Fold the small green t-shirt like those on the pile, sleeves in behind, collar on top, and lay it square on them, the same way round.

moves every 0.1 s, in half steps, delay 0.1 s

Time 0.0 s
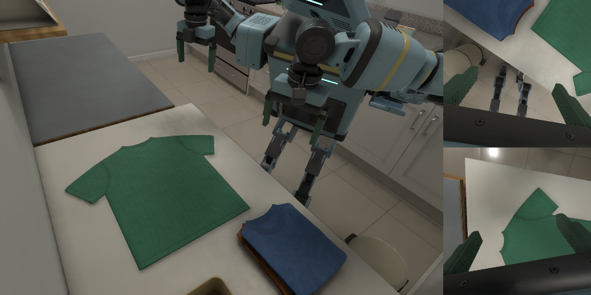C540 R485595462500600500584500445110e475547538 L546597379500600500416500554110e622555368

hold
B502500495
B508500483
B516499467
B523498452
B528498441
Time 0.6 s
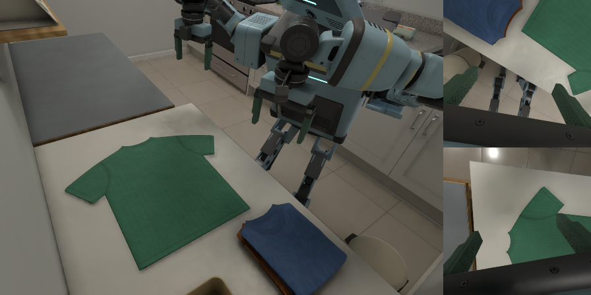C540 R479594468500600500578500438110e476547544 L533597380499600500421500562110e607555362

B530498435
B531498432
B530498434
B527498442
B522498454
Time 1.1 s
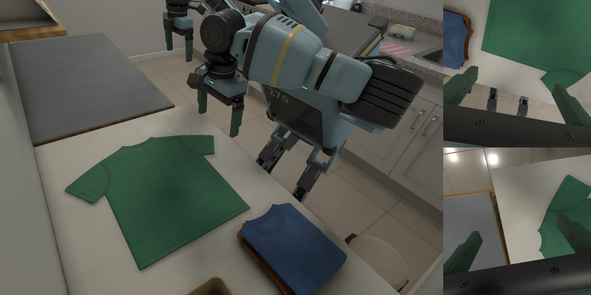C540 R468595484500600500563500422110e481547558 L500597387500600500437500578110e572555354

B515499469
B507500485
hold
hold
hold
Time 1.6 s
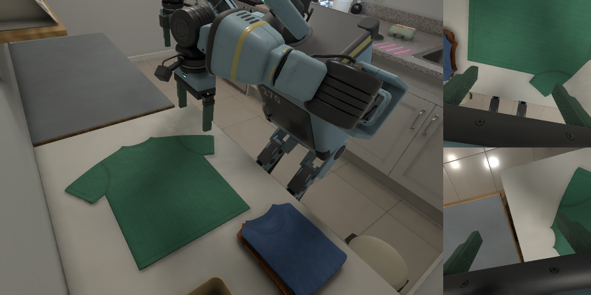C540 R465595491500600500556500417110e485547565 L489597391500600500444500583110e555555352

hold
hold
hold
hold
L511514496498500504460
L522528489496500505460
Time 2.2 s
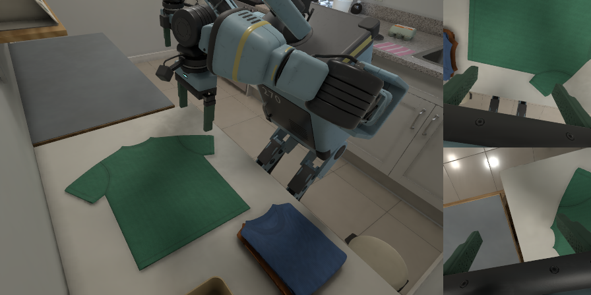C540 R464595491500600500556500417110e485547565 L489597391499600500444500583110e556555351

L529536485495500508460
L531538486494500510460
L536544486493500511461
L536548483492500510500
L540552481492500510500
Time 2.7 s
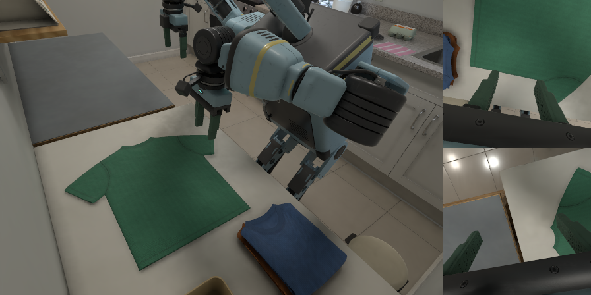C540 R464595491500600500556500417110e484547565 L498608387490599494444500583039e565560342

L543554479493500511500e545514471
L544554481491500512500
L546554480491500512500
L544556481491502512500
L542554480491502512500
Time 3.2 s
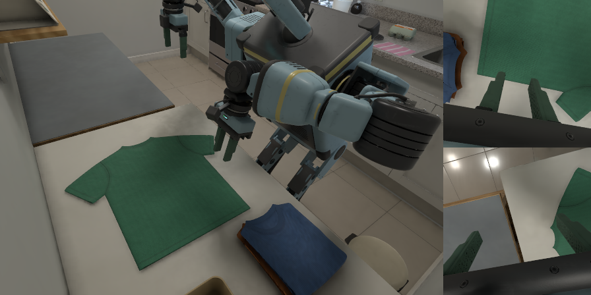C540 R464595491500600500556500417110e485547565 L509622382480597486444500583036e575564335

L542550480493500511500
L541548483493500511500
L537546485492500510500
L533540485493500509500
L530536487495500508500
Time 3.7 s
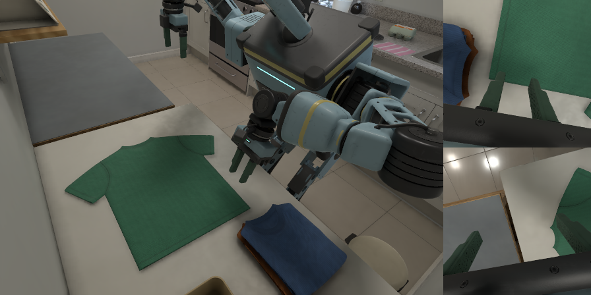C540 R464595491500600500556500417110e485547565 L521637376469593479444500583036e587574329

L523528488495500508500e525516492
L513516495
hold
hold
hold
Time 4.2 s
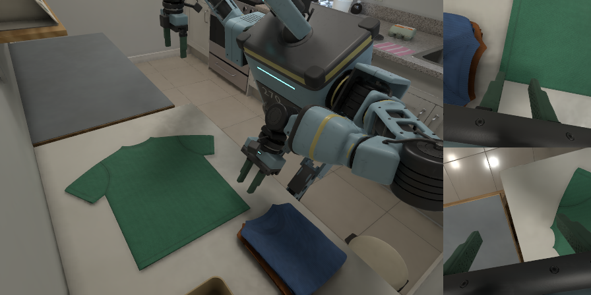C540 R464595491500600500556500417110e484547565 L525642374465591476444500583036e590576328

hold
hold
R498502504500504500500
R497504506497506499500
R494506510495508499500
R494508513495512499500e506516518 L500500500
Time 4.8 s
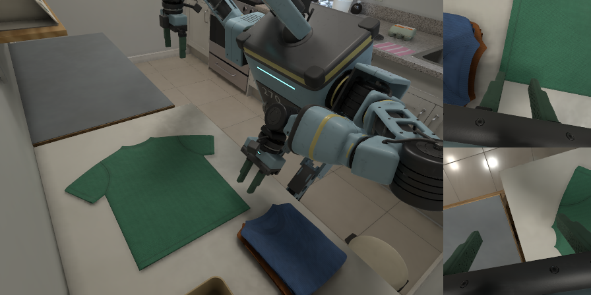C540 R464595492500600498553498415110e484549567 L525642374465591476444500583036e590576328

R493510516495516499500e509516520
R494512517494518497500e506526522
R492516518492520495500e504534526
R492520518492522495500e504538526
R493522516490522494500e502546527
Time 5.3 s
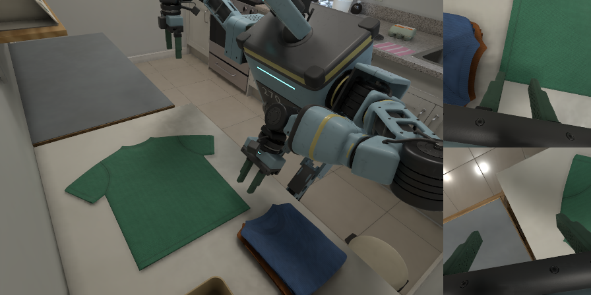C540 R462599496502600492539491408110e486555572 L525642374465591476444500583036e591576328

R495526512489524493500e501552525
R495530508488524491500e499556522
R497534502488522488500e494560517
R501536495488522488500e491562512
R504538486488522488500e488566507
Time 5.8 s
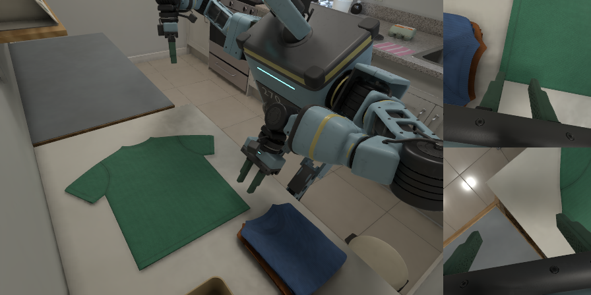C540 R461607498508598479517478404110e486570578 L525641374465591476444500583036e591576328

R507538477489520486500e482570501
R511538468488516484500e474572492
R515538459491514485500e471572482 Le501500502
R519536449492512486500e466570474
R523530440492508486500e462560460
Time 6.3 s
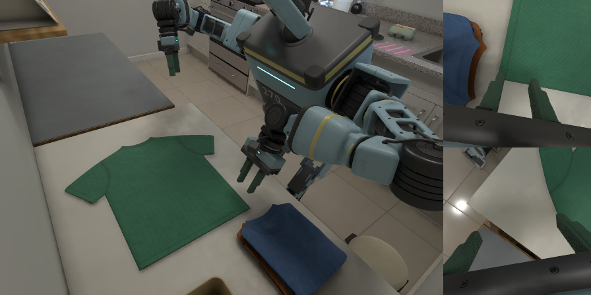C540 R465618488517593467496467406110e478593575 L524641374465590476444500583036e590576328

R530526433494504485500e458560453
R534520429497502488500e454548441
R541518427499500491500e453540432
R547512426501498495500e454528430
R549510427502496496500e454516418
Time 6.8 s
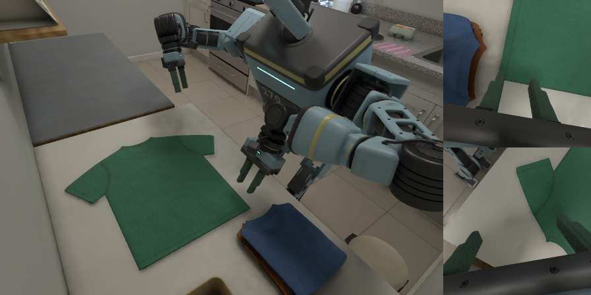C540 R473623470525590464491465407110e468604562 L525642374465591476444500583036e590576328

R552508430504494500500e456506417
R555506435508492502500e458492413
R558504440509492507500e462482409
R556506449511494510500e468472410
R553508457510494513500e474464413
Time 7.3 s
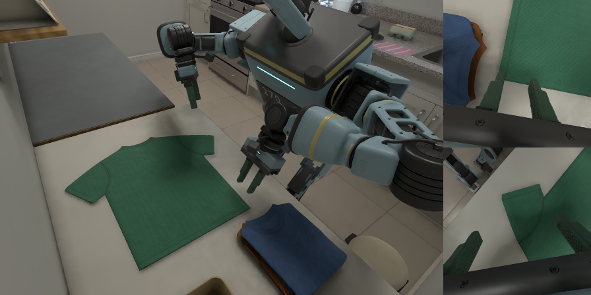C540 R488625452525593472498472404110e456604538 L525642374465591476444500583036e590576328

R549508464510494517500e481452416
R544508472511496519500e488446417
R538510478512498521500e493444421
R530514484511498522500e499444428
R522514489510498524500e503442435
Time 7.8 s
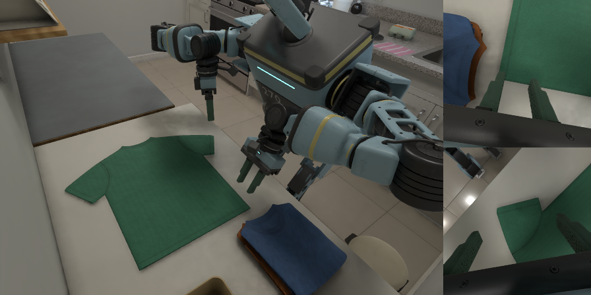C540 R501629443506599485506485401110e450588511 L525642374465591476444500583036e590576328

R515514494510500524500e510438438
R510514497508500525500e513442443
R504512500507500524500e519444449
R501512502507502524500e517448455
R497510502506502522500e519452461
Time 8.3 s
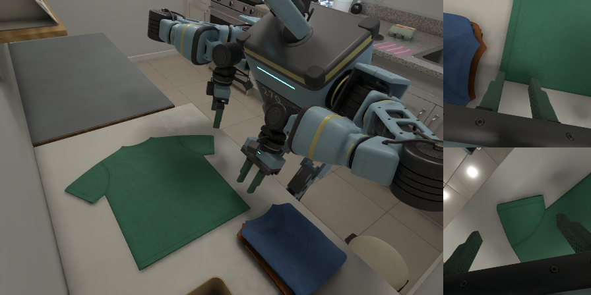C540 R503633442483598494508495400110e454572496 L525642374465591476444500583036e590576328

R492506502505502520500e518458468
R490506503504502519500e517464474
R491504505502502515500e518466480
R491504505501502513500e516472484
R492502502502502511500e512480486
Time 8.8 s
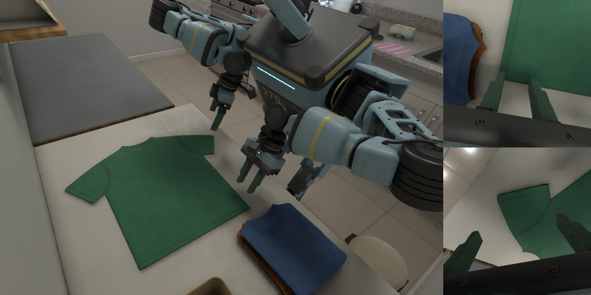C540 R501634443466594497506499400110e459562489 L525642374465591476444500583036e590576328

R494502501501502509500e509486488
hold
hold
R498508501500500500460 L499506498
R497518499501500502460 L495512496
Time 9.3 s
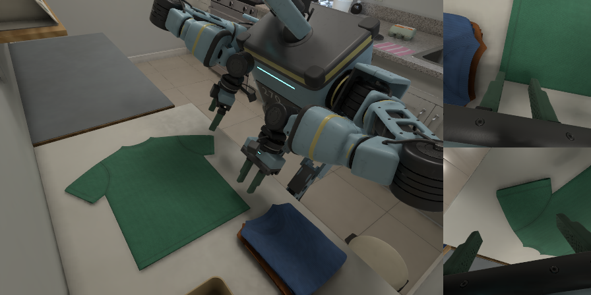C540 R500635444462593498505500400102e460561487 L524642374465591476444500583036e590577327

R498524497501500502460 L494516494
R497528495499500503460 L495516496
R498532497499500503463 L494518497
R498534497500500504500 L494522497
R496534498 L496524498
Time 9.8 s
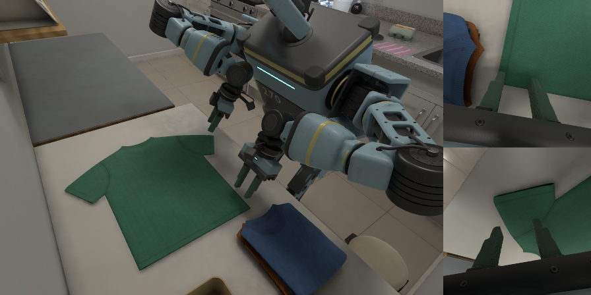C540 R499643443460592498505500400036e460566483 L523647373465591476444500583036e589580327

R497536499499500503500e501516486 L498524497e493508500
R499536498499500503500 L497524499
R499534498499500503500 L500522500
R500532500 L500522500
R500528500 L500522500
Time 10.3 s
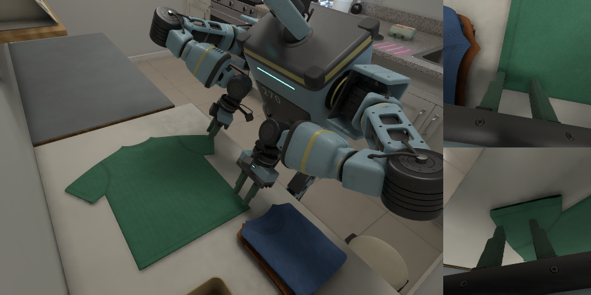C540 R499652442458591498505500400036e460570479 L522653373465591476444500583036e588582327

R500524500 L500520500
R500520500 L500516500
R500512500
R500504500 L500502500
hold
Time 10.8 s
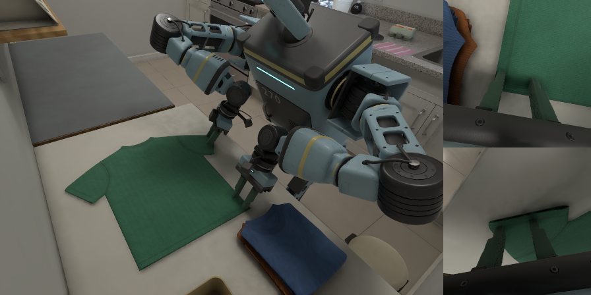C540 R499657442458591498505500400036e460575477 L522657372465591476444500583036e587585327

hold
R500502500 L500504500
R500504500
R500504500 L500506500
R500504500 L500508500
R500506500 L500508500
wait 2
R500504500500500500497 L498508504502500499497
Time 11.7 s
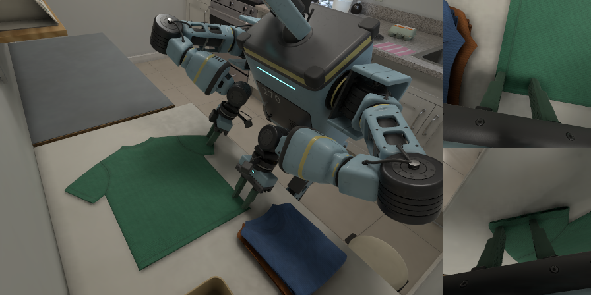C540 R499657442458591497505500400036e460575477 L522657372464590476444500583036e587585327

L495508508
R500506500502500499497 L493506509
L493506509502500499497
R500504500500500500497 L493506509
L493506509500500500497
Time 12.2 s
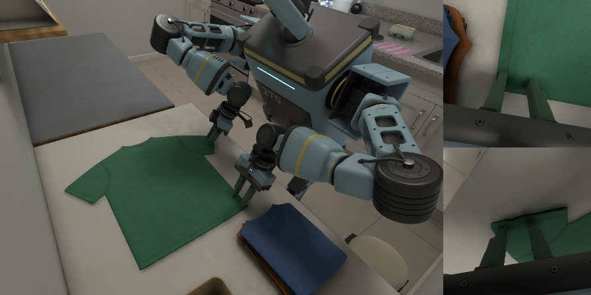C540 R499657442458591498505500400028e460575477 L521657374465591476444500583030e584585328

R498506501502500499497
L499506503502500499497
R498504501500500500497
L500506500502500499497
R498506501502500499497
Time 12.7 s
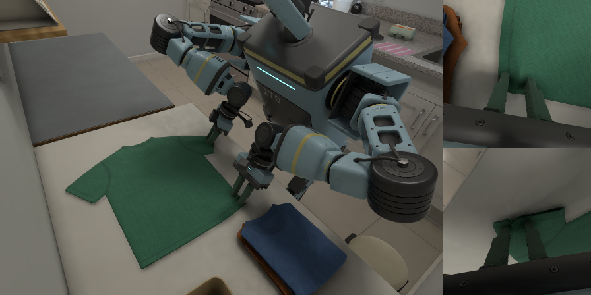C540 R499657442457590497505500400023e460575477 L520657375465591476444500583022e583585328

L500506500500500500497
R500504500500500500497
L500506500500500500497
R499506503502500499497
L500506500502500499497
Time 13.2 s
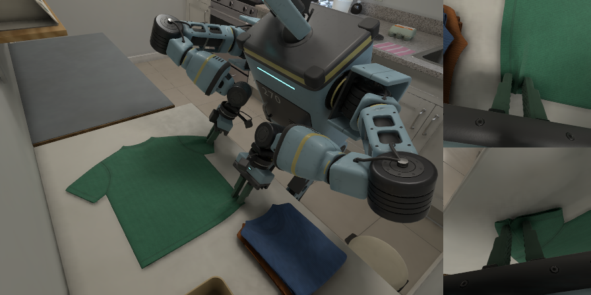C540 R499657442457590497505500400018e460575477 L520657375464590476444500583017e583585328

R500504500500500500497
L500506500501500497497
R498506501502500499497
L500506500500500500497
R498504501500500500497
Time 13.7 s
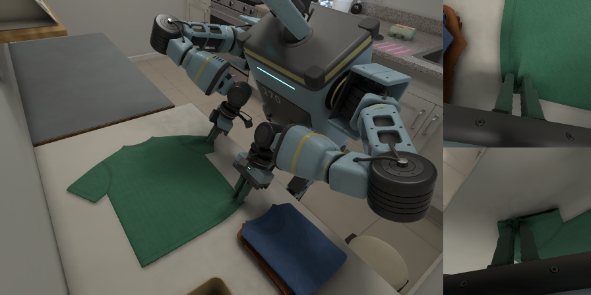C540 R499657442457590498505500400010e460575477 L520657375465591476444500583009e583585328

L500506500500500500497
hold
R500506500502500499500
R500504500502500499497
R498496501501498497500 L500502500502500496497
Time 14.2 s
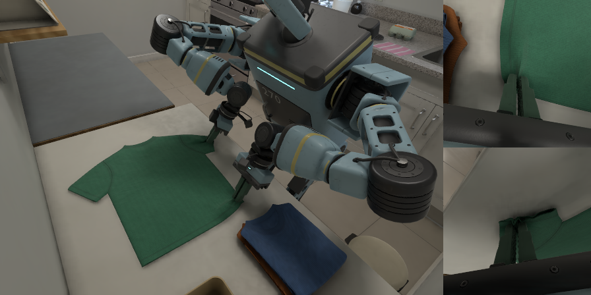C540 R499657442457590498505500400003e460575477 L520657375464590476444500583005e583586328

R498484501501494495500 L500496500505500492500
R497472499500492493500 L499488498507500491500
R495466496499492491500 L499484498507500491505e504478500
R492464495501492490505 L498484497507500491500
R492466495502490492500e493472535 L496484498506500490500
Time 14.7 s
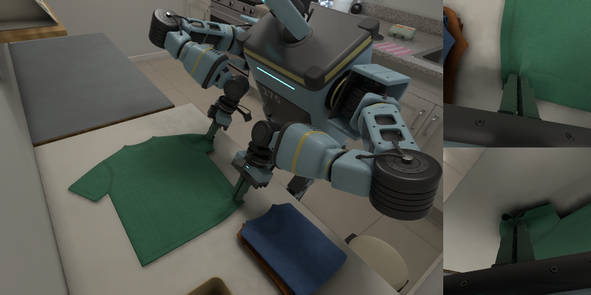C540 R498652442462593496511500401003e458572482 L520655375470593480444500583004e583583328

R489464493501488490500e496474537 L495484496507500489500
R487462489501488490500 L495482496507500489500
R480462486503488489500 L492482495509500488500
R475464482502488487500 L490484494508500486500
R470464481502488487500 L488486491508500486500
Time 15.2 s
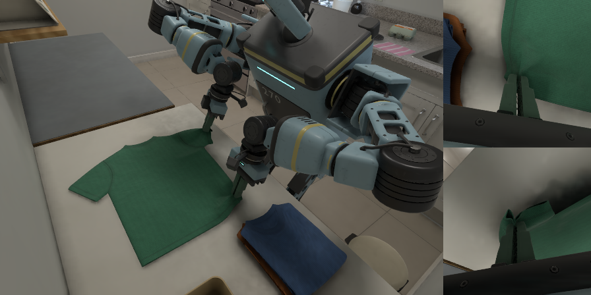C540 R494641439473596494522500403003e456565496 L519650374481597487444500583004e583578329

R469466479503486489500 L488484491511500487500
R468470477505486488500 L488486491511500487500
R464472475505486488500 L487488489510500485500
R459478473505486488500 L484490489510500485500
R458484472505486488500e496504509 L482492490510500485500
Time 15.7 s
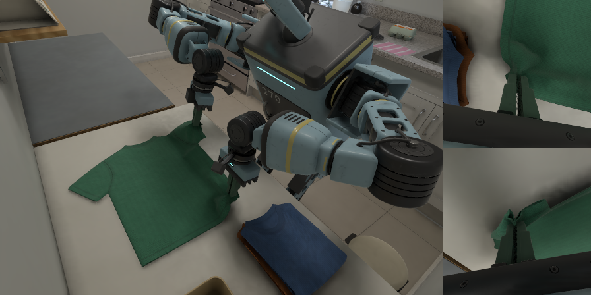C540 R486633433484599495533500406003e455565502 L515646372494600496444500583004e581577330

R458490472505486488500e500506496 L483496487508500486500
R457492470506486490500e498510492 L483498487509500488500
R457494470506484490500e498514485 L483498487511500487500
R457498470505484488500e499516482 L483498487510500485500
R457502470505486488500e501512478 L482500490508500486500
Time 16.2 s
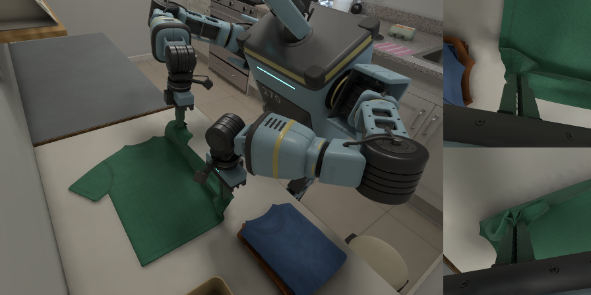C540 R474630426496600499546501411003e454568501 L511644368507600505444500583004e575578332

R458506472506488490500e503512473 L482502490509500488500
R460510472507486491500e503518466 L484504489509500488500
R463514473505486492500 L487508489509500488500
R465516476505488492500 L487510489509500488500
R469518479507488491500 L488508491507500489500
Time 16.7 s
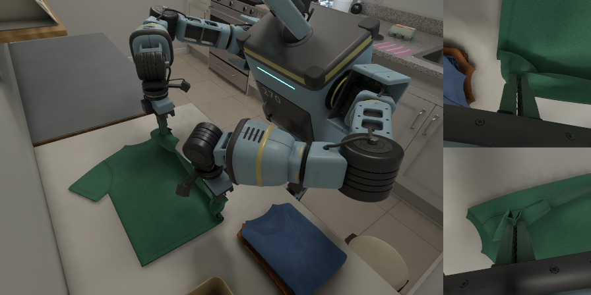C540 R461632417507600505558500419003e455574491 L506646365521597515444500583004e566581335

R472520480507488491500 L489508493507500489500
R475522482506490494500 L489510493507500489500
R476522484506490494500 L491510493507500489500
R478522487506490494500 L492510495506500490500
R481522488504492495500 L492510495505500492500
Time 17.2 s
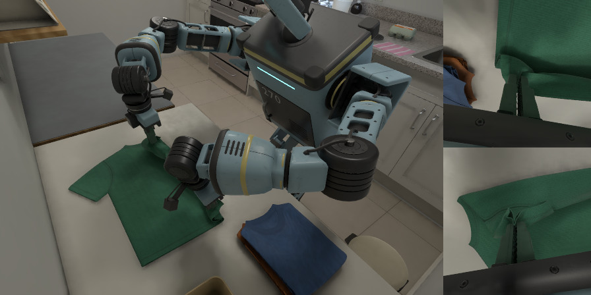C540 R455637412513598512566500425003e456578483 L503648363531593521444500583004e561584338

R484522489504492495500 L492510495505500492500e479506512
R490516492 Le486502508
R496506498 L499502498
L500500500500500500500
hold
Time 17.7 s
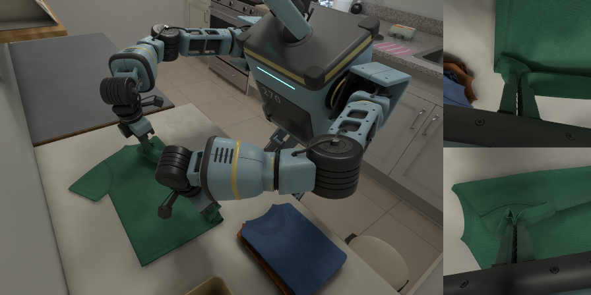C540 R451641410516598515570500428003e458582477 L502650362536590524444500583004e557586340

L500500500
hold
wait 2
R505498504503498498500 L504500502502500496500
R512498509506498494500 L508502505505500492500
R519498512508498493500 L511502507507500491500
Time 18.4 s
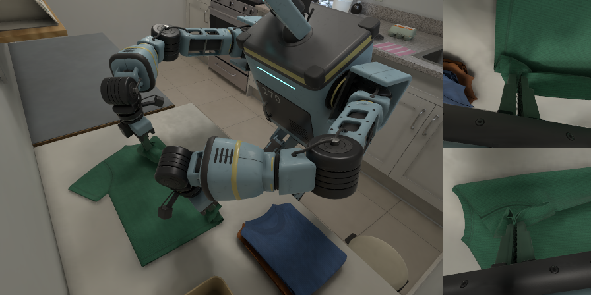C540 R452641411517597516570500428003e458582477 L502650363537590525444500583004e557586340

R521498516509498492500 L512502509508500490500
R523498515508498490500 L512502509509500488500
R523498515508496490500 L512502509507500489500
R520498514509496492500 L511502507506500490500
R515498510506498494500 L510502506507500491500
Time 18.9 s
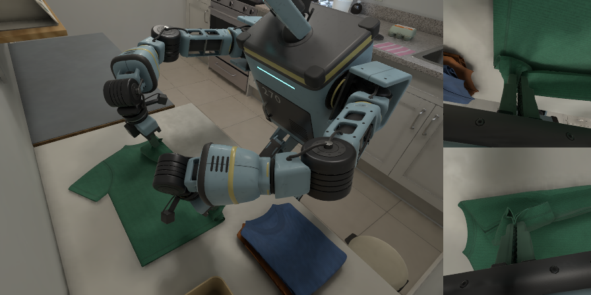C540 R458641415524594525572500430003e459583477 L505650365546583531444500583004e555589341

R508500505502500496500
hold
hold
hold
hold
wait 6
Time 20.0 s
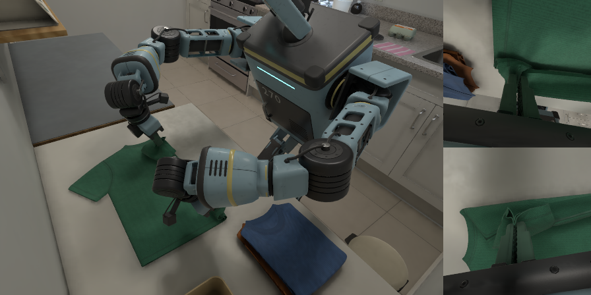C540 R459641416526593527572500430003e458583477 L506651366549581533444500583004e555590342

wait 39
R506490503
R512480509502502499500
R516474511502504499500
R517474513503506498500
R520474514502506496500
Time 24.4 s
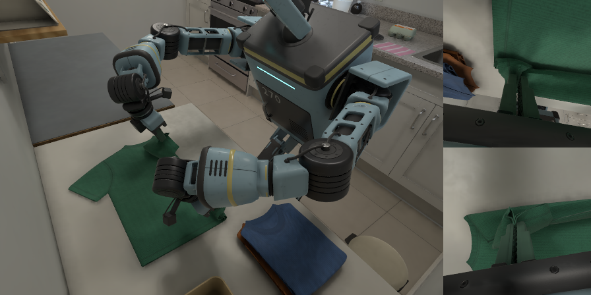C540 R463636418527592527570500428003e457581480 L506650366549581533444500583004e555590342

R524476516502506496500e494484517
R527480519503506498500e495480519
R528484520503506498500
R530490519502506496500
R530496519502506496500
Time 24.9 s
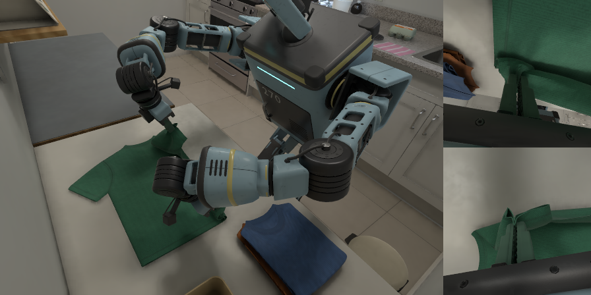C540 R469631422531591527566500425003e456577484 L506650366548581533444500583004e555590341

R528494520501506497500
R527494519501506497500
R525496518
R520500514502504499500
R511500507
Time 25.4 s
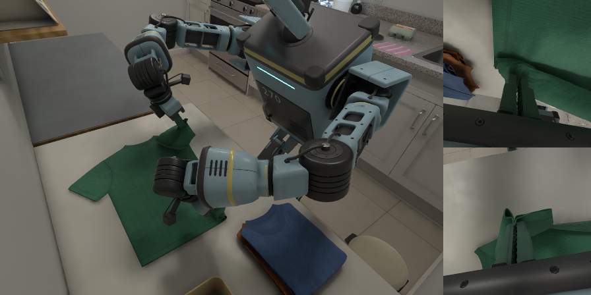C540 R477630428534590527562500421003e454577491 L506651366549581533444500583004e555590342

R504500502502500499500
hold
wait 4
L501500502
R504500502 L504500502 B502500500
R508500505 L508500505 B504500500
